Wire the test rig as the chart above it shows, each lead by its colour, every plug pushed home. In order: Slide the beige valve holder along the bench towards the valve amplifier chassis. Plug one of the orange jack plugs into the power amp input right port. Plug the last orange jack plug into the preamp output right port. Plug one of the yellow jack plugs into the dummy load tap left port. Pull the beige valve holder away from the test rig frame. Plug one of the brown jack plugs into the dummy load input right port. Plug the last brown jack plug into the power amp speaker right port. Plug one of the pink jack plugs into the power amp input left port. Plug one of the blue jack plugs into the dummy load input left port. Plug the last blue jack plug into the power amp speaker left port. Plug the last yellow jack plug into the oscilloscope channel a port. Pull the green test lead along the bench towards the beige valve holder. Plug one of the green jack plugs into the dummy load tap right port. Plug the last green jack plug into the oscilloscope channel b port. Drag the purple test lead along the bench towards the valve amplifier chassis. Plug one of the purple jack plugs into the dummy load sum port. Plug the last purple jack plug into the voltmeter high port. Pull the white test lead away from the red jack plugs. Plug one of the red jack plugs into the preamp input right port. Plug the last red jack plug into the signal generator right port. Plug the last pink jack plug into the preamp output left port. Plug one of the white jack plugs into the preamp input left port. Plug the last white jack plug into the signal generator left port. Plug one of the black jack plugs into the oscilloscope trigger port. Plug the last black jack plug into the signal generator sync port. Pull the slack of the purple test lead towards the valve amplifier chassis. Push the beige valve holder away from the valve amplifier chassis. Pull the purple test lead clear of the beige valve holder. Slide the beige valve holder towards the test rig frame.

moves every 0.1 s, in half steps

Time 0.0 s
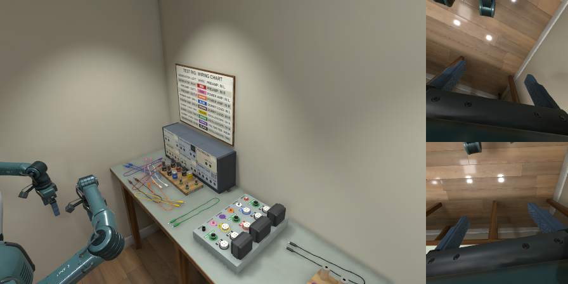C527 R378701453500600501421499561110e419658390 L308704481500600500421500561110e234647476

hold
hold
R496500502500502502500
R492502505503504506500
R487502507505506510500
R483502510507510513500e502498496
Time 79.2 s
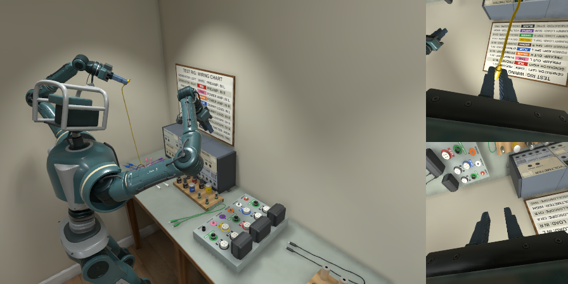C527 R494621520538586533434500575027e480615439 L392578569583550524472499596010e283590554

L537500462e524480504
L527500471498502500500e520486504
L518500482e513492505
L507500491e506496503
hold
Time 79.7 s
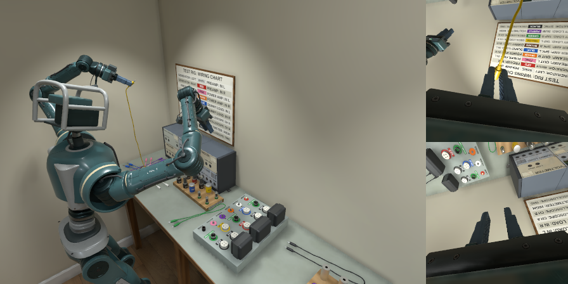C527 R494621520538586533434500575027e480615439 L399578562583550523473500596010e288586554

hold
hold
hold
hold
hold
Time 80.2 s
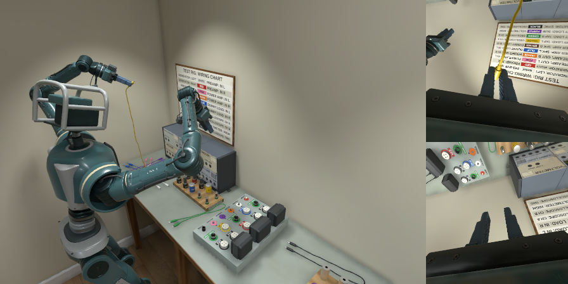C527 R494621520538586533434500575027e480615439 L399578562583550523473500596010e288587555

hold
hold
hold
L503496508502500498500
L507492515502502496500
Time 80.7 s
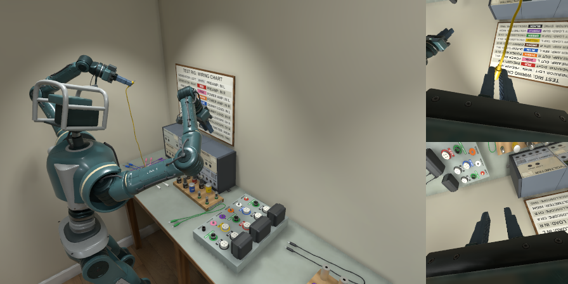C527 R494621520538586533434500575027e480615439 L399577563584550524473500596010e288587555

L513488527501504494500
L515482537501504492500
L518480545501504492500
L518478545503506492500
L518478545503506490500
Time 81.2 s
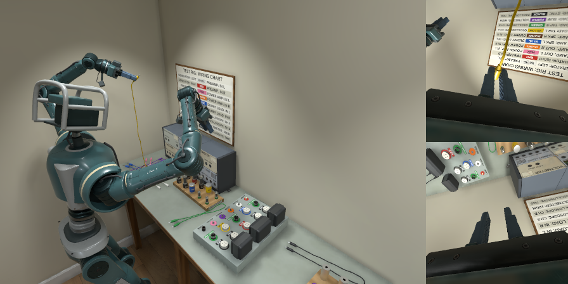C527 R494621520538586533434500575027e480615439 L403573573588544520477500597010e291588561

L518478545501506490500
L517476537501506492500
L515470529503506490500
L510464519503504490500
L505462514501504492500
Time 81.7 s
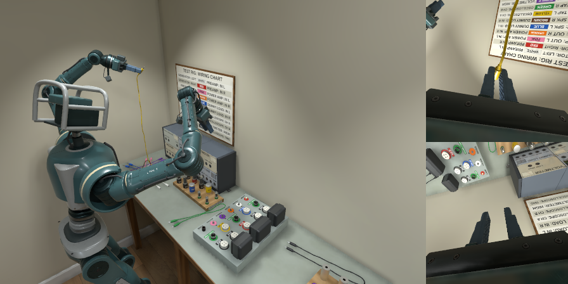C527 R494621520538586533434500575027e480615439 L407565582592535516483500598010e296589566

L505460508501506492500
L507460507501506492500
L507460507501504492500
L505460508501504492500
L503462508501504492500
